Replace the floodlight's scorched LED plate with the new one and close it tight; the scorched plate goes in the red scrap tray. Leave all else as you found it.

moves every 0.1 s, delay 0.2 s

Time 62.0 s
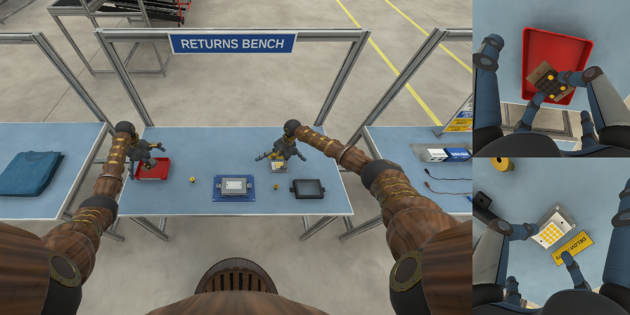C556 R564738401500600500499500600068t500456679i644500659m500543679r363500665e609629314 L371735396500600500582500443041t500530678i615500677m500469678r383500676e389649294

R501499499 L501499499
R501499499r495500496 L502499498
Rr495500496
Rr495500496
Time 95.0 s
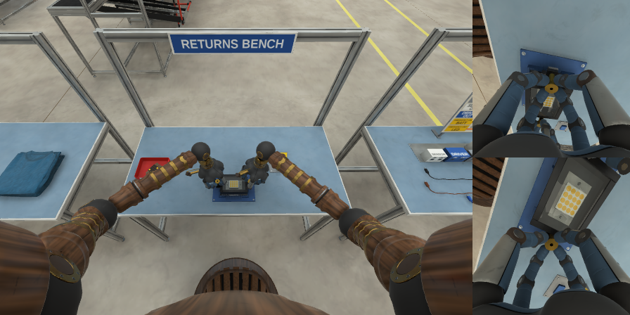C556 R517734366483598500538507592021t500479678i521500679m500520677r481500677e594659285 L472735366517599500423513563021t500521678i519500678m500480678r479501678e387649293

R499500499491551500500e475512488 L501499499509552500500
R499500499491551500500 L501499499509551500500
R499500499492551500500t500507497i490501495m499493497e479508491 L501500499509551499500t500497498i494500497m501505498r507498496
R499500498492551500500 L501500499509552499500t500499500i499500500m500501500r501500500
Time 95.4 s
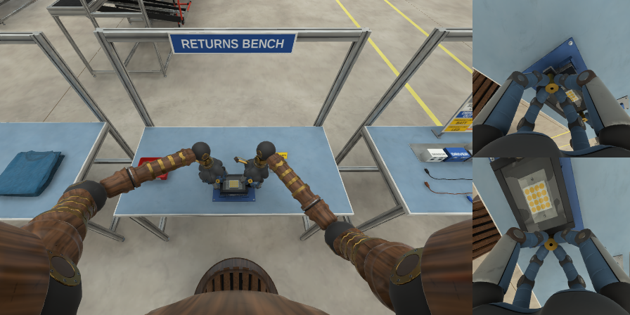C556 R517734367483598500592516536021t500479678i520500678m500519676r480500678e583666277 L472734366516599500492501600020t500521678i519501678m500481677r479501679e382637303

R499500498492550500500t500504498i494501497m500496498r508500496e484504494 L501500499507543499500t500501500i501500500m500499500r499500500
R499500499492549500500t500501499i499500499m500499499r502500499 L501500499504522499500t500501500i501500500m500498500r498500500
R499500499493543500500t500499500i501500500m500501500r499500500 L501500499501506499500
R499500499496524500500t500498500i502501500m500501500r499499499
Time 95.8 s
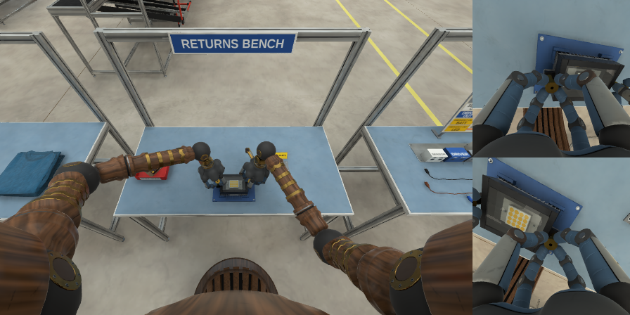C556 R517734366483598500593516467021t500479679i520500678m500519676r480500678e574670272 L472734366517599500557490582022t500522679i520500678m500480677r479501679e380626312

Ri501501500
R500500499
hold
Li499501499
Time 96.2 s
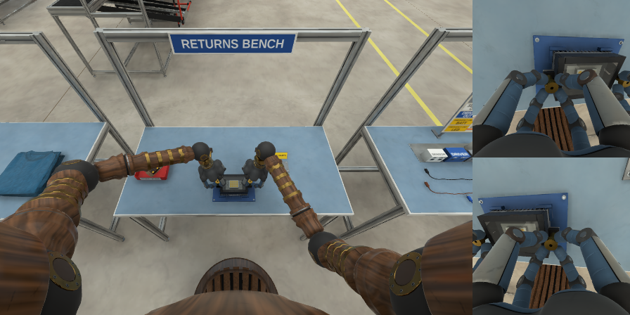C556 R517735366483599500565511425025t500477678i522500678m500521677r478500678e571671270 L472735366518598500566488574024t500523678i522500678m500479677r477501679e380626312

hold
L502499499
hold
Rm499499499
Li498501499
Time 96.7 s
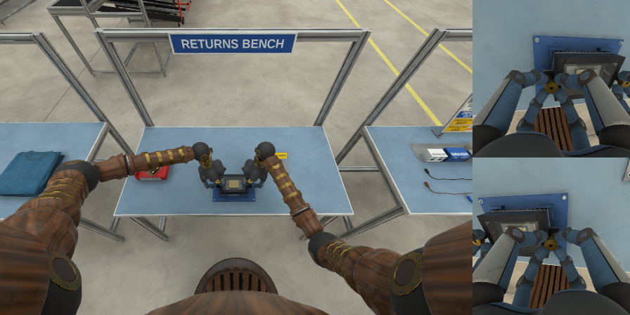C556 R517735366483599500566511425025t500477678i522500678m500521677r478499678e571671270 L472735366518598500566488574025t500523678i522500678m500478677r477501679e380626312

hold
Rt500499500i501500500m499500499r499500500
R500499499503485500500t500497500i504500500m499503499r497500500e508497506 L501499499497485500500t500504500i502501499m500496500r496500500
R500499499506464500500t500497500m499504500 L501499499494464500500
R502499499508453500500 L501500499492452500500i502500499m500496500
R501499499509451500500t500499500i502500500m501502501r497500500e517494511 L500500499491450501500i502500500m500499500
R501499499509450500500t500499500i502500501m501502502r497500501 L500499498491449501500i502499501r499500500
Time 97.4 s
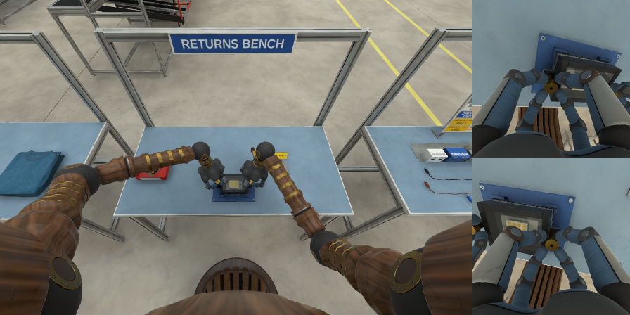C556 R517735366483599500583514446030t500474678i525501678m499524676r476499678e573670271 L472735366518598500544492589030t500526678i523501677m500476677r475501678e380630309

R502499499508449500500t500499500m501502502e523490515 L501499499491448500500i503499502m500499501
R501499499508449501500t500499500 L501500499491448500500t500501500m500498501r499499500
R501499499509448501500m500501501e526486519 L500500499491448501500i502499501
R501500499509448500500r499501500 L501499499491447501500
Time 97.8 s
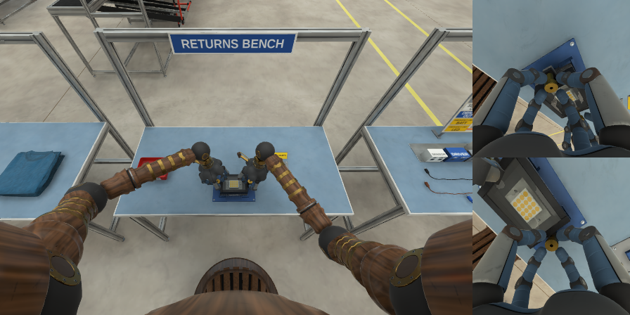C556 R517734366483599500596516522034t500473678i527501678m500527678r473499678e581667275 L472735366518598500467506594033t500527678i526501678m500474678r473501679e383641299

R502499499509448500500i501499500e526482523 L501499499491447500500i501500500
R501499499508448501500 L501499499491448500500
R500499499508449501500e523479525 L501499499491448501500
R500499499509449500500 L500500498491447501500
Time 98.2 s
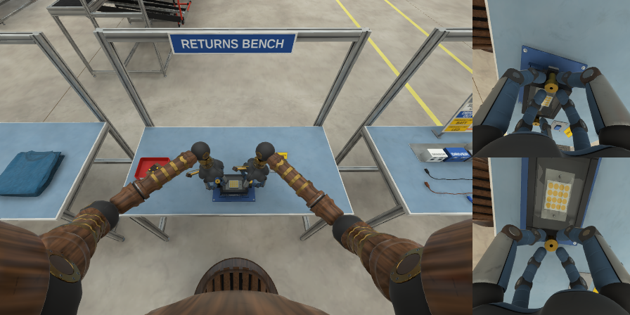C556 R517735366483599501550508587036t500472678i528500679m500528679r472500679e592661283 L472735366518598500409517538035t500528678i527500679m500473678r472500679e391653289

R500498499509448500500 L500500498491447501500e525517483
R500498499508448500500 L500499499491448500500
R500499500509448500500e515474527 L500499499491448500500
R500499499509448501500 L500500499491448501500
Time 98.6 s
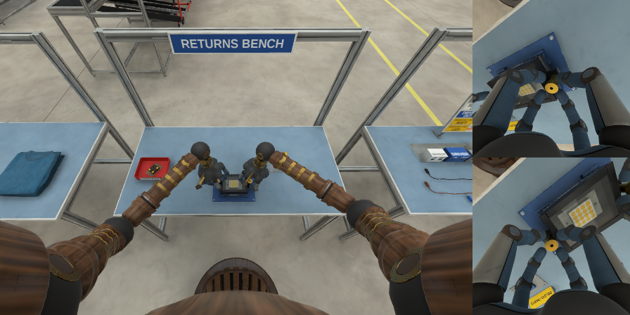C556 R517734366483599500472495596036t500472678i528500679m500528679r472500679e602651293 L472734366518598500411516457035t500528678i528500679m500473678r472500679e401662279

R500499499508448501500 L501499499491448501500e524509491
R500499499508449500500 L501499499491448500500
R500499499509450500500e506474524 L500500499492449500500
R500499499509451500500i499500500m500499500r501500500 L500500498492450501500i499500500m500501500r501500500
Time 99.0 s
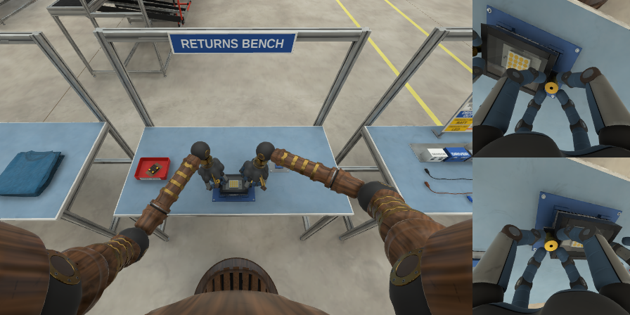C556 R517734366483598500412484544036t500472678i528500679m500528679r472500679e608640303 L472734366518598500471505404035t500528678i528500679m500473678r472500679e413668273

R500498499508452500500t500503499i494500498m500494498r505500498 L500499499492451501500t500497499i494500498m500505498r506500498e511502499
R499499499508453500500t500499500i499500500m500499500r500499500 L500499499492452500500t500500501i499500500m500501500r501500500
R500499499508453500500t500503499i496500498m500496498r504500498 L499499499492452500500t500497499i496500498m500504498r504500498
R499499499508453500500t500502501i499500501m500499501r501500501 L500499498492453500500t500499501i499500501m500500501r501500501
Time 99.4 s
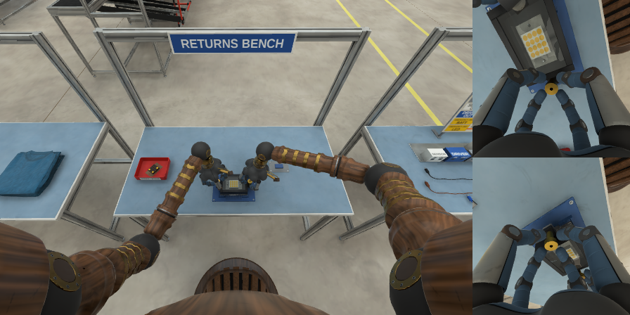C556 R517734366483599500406484469034t500473678i527500678m500526678r473500678e611629313 L472734366517599500547492412033t500527678i526500678m500474678r474500678e421671269

R500499499508453500500t500503501i497500501m500497501r502500501e496477519 L499499499492453500500t500496500i497500501m500502501r503500501e505500501
R500499499508454500500t500503501r502500501 L500499499492453500500t500497501
R500498499505470500500t500505500i496500500m500496500r504500500 L499499499495469500500t500495500i496500500m500504500r504500500
R499499499502489500500i496500500r504500500 L500499498498489500500t500496500m500501500
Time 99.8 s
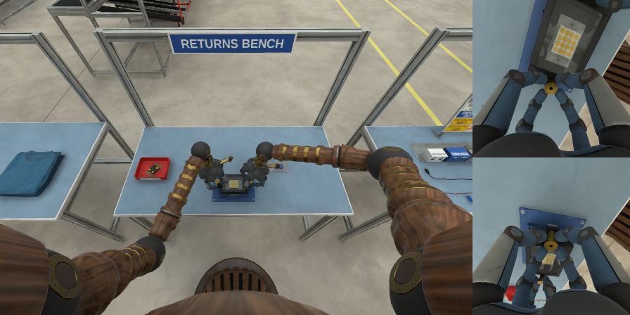C556 R517734366483599500452492413029t500475679i524500679m500524679r475500678e610619321 L472734366517598500593483468029t500525679i524500678m500475678r476500678e426672267

Rt500501499i498500499r501500499 L500499498500498500500t500498498i496500498m500504498r504500498
Rt500503498i494500497m500494497r505500498 Lt500497497i493500496m499508496r508500496
R500499498499502500500t500506496i490500494m500489494r509500495 L500500499501502500500t500495496i489500494m499511494r511500494
R500499499497517500500t500508496i489500494m500488494r510500495 L500499499503517500500
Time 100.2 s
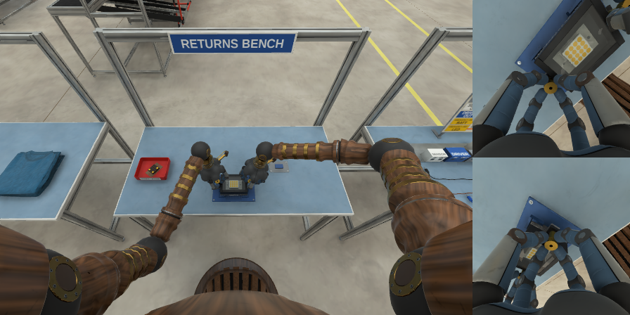C556 R517734366483599500478497403023t500479679i522500679m500521679r478500679e610615323 L472734366517598500598483497024t500520679i521500679m501477679r479500679e427672267

R500499499494536500500t500505498i493501497m501493497r506500497e501515489 L500499499506536500500t500496498i491500495
R500498499492545500500i493501497m500493496 L500499499508546500500e488496507
R500499499492547500500t500505497i492501496m500491495r507499496 L500498499509548500500m501509495
R500499499492547500500t500506497i489501495m499489494r509499496 L500498499509548499500i491501495
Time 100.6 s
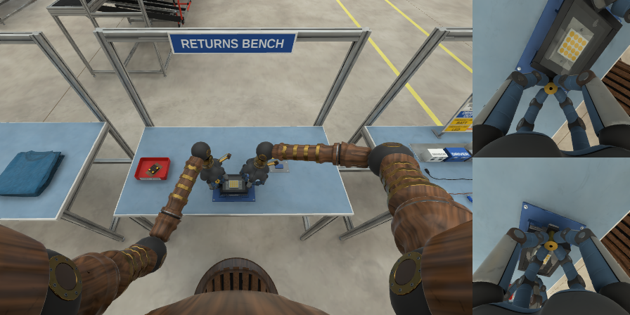C556 R517735366483599500452492413021t500480678i520499678m500520678r479500678e611619320 L472735366517599500594484469021t500519677i520500678m500478678r480501678e426672267

R499499498492547500500m499488494 L500499499509548499500m502509495r510498495e485496509
R499499498492548500500 L500499500509549500500i491502495
R499499499492548500500i490501494r508498496e495522483 L500499499509550500500
R500499499492549500500 L501499499509550500500m502509496r510497495
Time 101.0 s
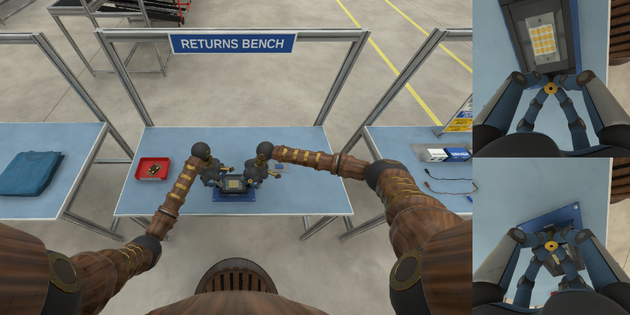C556 R517735366483598500406484469021t500480678i520499678m500520679r480501677e611629312 L472734366517598500547492412021t500519677i520499678m499478678r480501678e421671269

R500499498491551500500 L501499499509551499500e479491514
R500499498491552501500 L501499499509553499500
R500499499491551500500e487524480 L501499499509553499500
R500499499491551500500 L502499499509553499500e472485520
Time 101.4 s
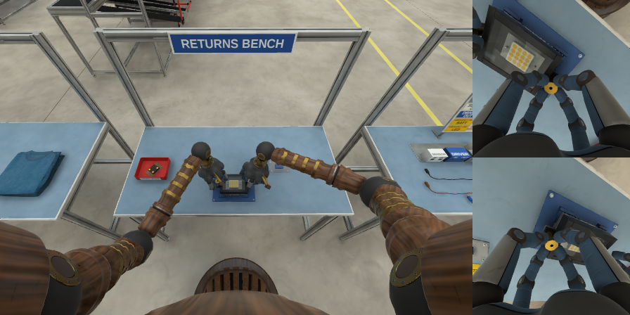C556 R517734366483599500412485545021t500480678i520500678m500520679r480501677e609640303 L472734366517599500472505404020t500519677i520500678m500479678r479501678e414668272

R500499499491552500500i489501494r506498497 L502500499509553499500
R500499498491552500500e480523479 L502499499509553499500
R500499498491552500500 L502499499509553499500
R499499498491552500500e477520480 L502499499510553499500e474477524
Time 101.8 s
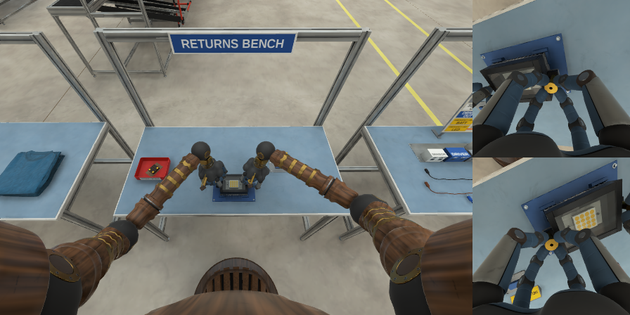C556 R517734366483599500471495596021t500479678i521499678m501520678r481500677e602651293 L472734366517599500411515457020t500519677i520501677m501479678r479501678e402662279

R499499498492552500500 L502499498510553499500
R499499498492552500500e475517482 L502500498509553499500
R500499498491552500500 L502499499509553499500
R500500499491551500500e475513487 L502499499509553499500
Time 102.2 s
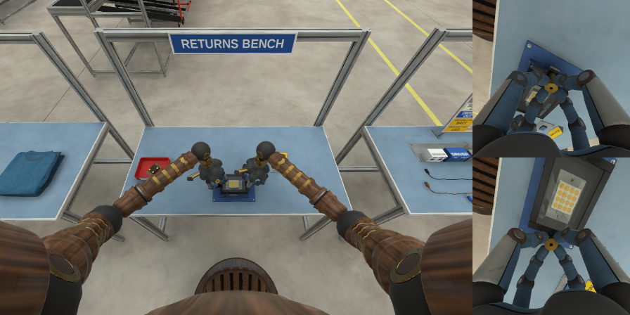C556 R517734366483599500550509586020t500479679i521499678m500519678r480500677e592661283 L472734366516599501409515538021t500520677i519501677m501479678r479500678e391653289

R499500499492551500500t500508496m498491495r506499498 L502500498509553499500i493501497m500507496r511498494
R499499498492552500500e478508490 L502500498509553499500
R499499498492551500500 L502500498509551499500
R499500499492549500500t500506497i493501497m499493497r505499498 L502500499509550499500t500496498i494500498m500504498r508499496
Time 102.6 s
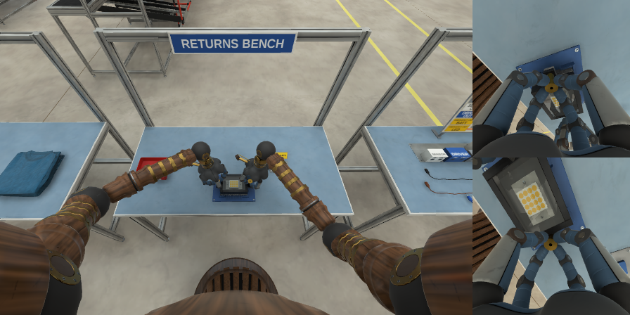C556 R517734366483599500596517523020t500479679i520499678m500519677r479499677e581667275 L472734366517599500466505594020t500520677i519502677m501480677r479500678e383641299

R499499498492549500500t500502499i498500499m500498499r502500499e487504497 L502499498509551500500t500499499i498500499m500501499r503500498
R499499499492547500500t500499500i501500500m501500500r500500499 L502499498508548500500t500501500i500500499m500499500r499500500
R499500499495530500500t500499500i502500500m500501500r499500499 L502500499505530499500i500500499r498500500
R500500499499510500500t500498500i502500500m500502500r498500499 L501500499502511499500
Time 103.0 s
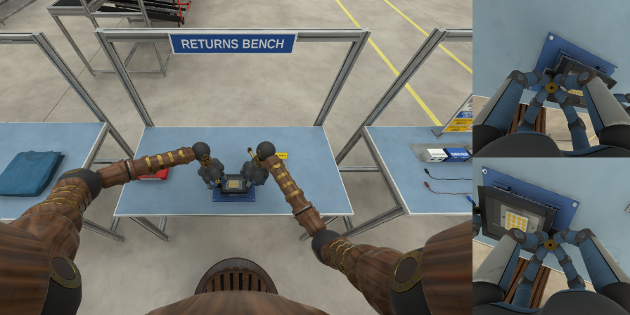C556 R517734366483599500583514446021t500478679i520499677m499519678r479499678e573670271 L472734366517599501544492590021t500521678i520502677m501480677r479500678e380629309

Rr499500500 Li499501500
hold
R500499499501497500500t500498500i502500500m499501500r498500500 L501499499499497500500t500502499i500501499m500498500r498500500
R500499499504481500500t500496499i504501500m500504500r497500500 L501499499496480500500t500504499i502501499m500496500r497500500
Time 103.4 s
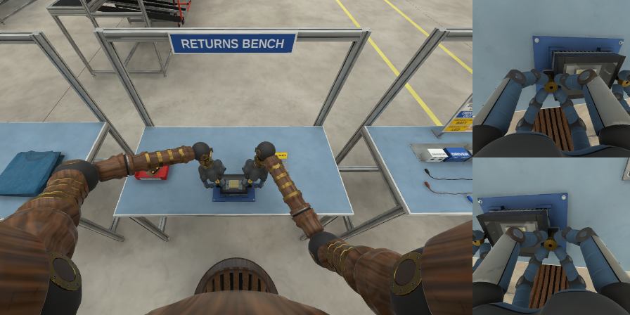C556 R517735366483599500565511425025t500476679i522499678m500522678r477500677e571671270 L472734366517598501567488574024t500522678i522501677m501479677r478500678e380626312

R500499499507461500500t500496500i505501501m500505501r496500501e513495509 L501499499493460500500t500504500
R501499499508452500500m500505501 L501499499492451500500t500502500m500498500
R502499499508451500500i503500501r498500501e519493513 L500499499491450500500
R501499499508450501500 L501500499491449500500t500500501i502499501m499499501r498500501
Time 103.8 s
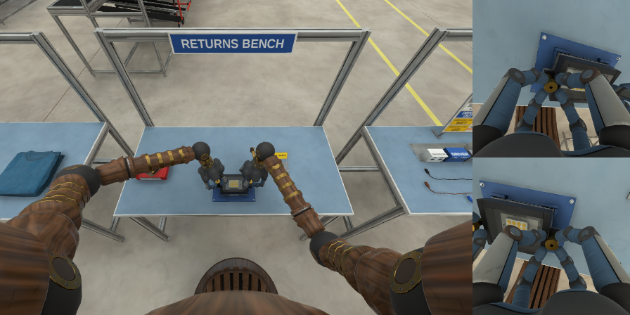C556 R517735366483599500585515450032t500473678i525500678m500525678r474500678e573670271 L472734366518598500540493591030t500526677i524503677m501476677r475500678e380630309

R501499499509449501500m500501500e522490515 L501500499491448501500t500501502i503498502m499498502r497500501
R501499499509448500500 L501500499491448501500t500502502m499497502
R502499499509448500500e525486519 L500499499491447500500t500502500
R501500499509448501500r499500500 L500499498491447500500t500501500i501499501
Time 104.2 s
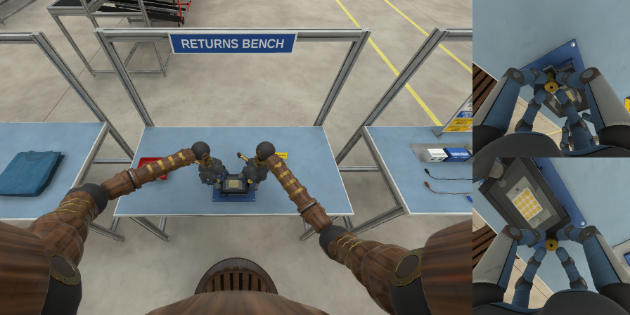C556 R517734366483599500595517526036t500472679i528500679m500528679r473500679e581667275 L472734366518598500463507593032t500526678i526502677m500474678r474500679e384642299

R501499499508448500500e526482523 L500500499491448501500
R500499499508448500500 L501500499491448501500
R500499500509449501500e524477525 L501500499491448501500i501500500
R500499499509449501500 L501500499491448500500
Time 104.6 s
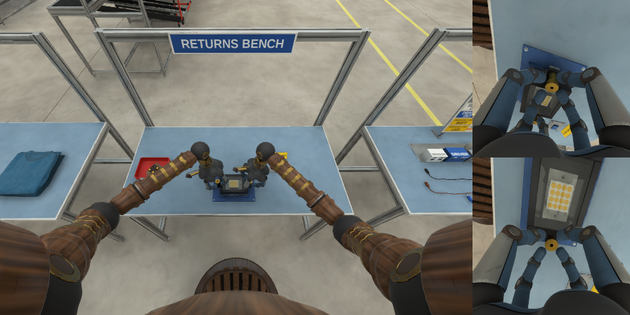C556 R517734366483599500546507588036t500472679i528500679m500528679r472500679e592661283 L472734366518598500408517534036t500528679i528500679m500473679r472500679e391653288

R501498499509448500500 L500499499491447500500
R500499499508448500500e517475527 L500499498491447501500e526516485
R500499499508448500500 L500499498491448501500
R500499500509448500500 L500500499491448501500
